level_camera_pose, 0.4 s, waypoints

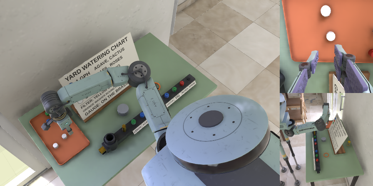R -334 1084 482, 1 100 0, -66 1 75, 32. Base. Camera 1160, 0 85 53, 100 0 0
R416771371501600500434501575032 B500500500

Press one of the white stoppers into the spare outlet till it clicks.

R409776368500600500434500575032
